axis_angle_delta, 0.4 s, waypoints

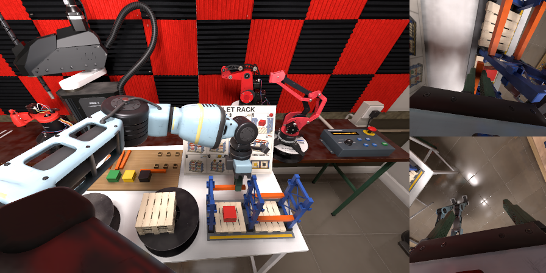R 338 -409 313, 0 -1 -100, 0 -100 1, 110. L 515 82 107, -24 -14 -96, -85 -45 27, 12. Base. Head 27 40. Camera 177 38 599, 68 35 -64, 45 -89 0

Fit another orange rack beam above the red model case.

left position: -2.3 -1.1 -0.6; rotation: 0.63 0.32 0.71 0.7; gripper: 0.8
